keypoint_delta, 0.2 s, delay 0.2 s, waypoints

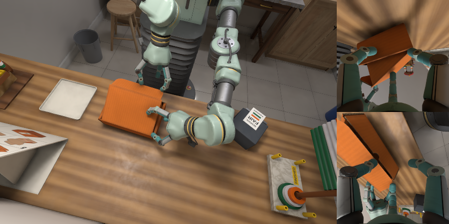R -2 494 407, -8 96 -25, 97 13 21, 78, tips 0 -47 147, 41 23 146, -41 23 146. L 17 544 258, -63 68 37, -20 32 -93, 79, tips 0 45 145, 42 -24 146, -43 -25 147. Base. Camera 633, 9 87 49, 99 -11 0

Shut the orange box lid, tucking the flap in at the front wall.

R499502498496499499505500502t500500500i500500500m500500500 L498512503500510489505492520t500525501i501499500m499500500 B500500500
